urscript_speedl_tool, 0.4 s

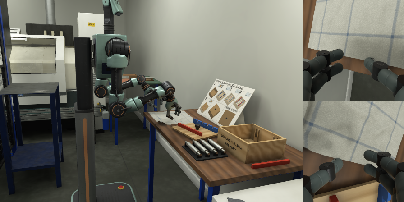R 165 462 1463, 26 85 45, 69 -49 53, 30, tips 0 -24 146, 12 23 147, -12 23 147. L 67 465 1739, 60 77 -21, -78 52 -34, 30, tips 0 24 145, 12 -23 147, -12 -23 147. Base. Camera 525, 1 24 97, 100 -3 0

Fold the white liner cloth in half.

speedl(in_tool([-0.079, 0.208, 0.071, 0.62, -0.17, 0.67]), a=5) # right
rq_move(189) # right
set_thumb([0.000, 0.000, 0.000]) # right
set_index([0.000, 0.000, 0.000]) # right
set_middle([0.000, 0.000, 0.000]) # right
speedl(in_tool([-0.005, -0.190, 0.103, -0.62, -0.21, 0.01]), a=5) # left
rq_move(190) # left
set_thumb([0.000, 0.000, 0.000]) # left
set_index([0.000, 0.000, 0.000]) # left
set_middle([0.000, 0.000, 0.000]) # left
set_base([0.000, 0.000, 0.000])
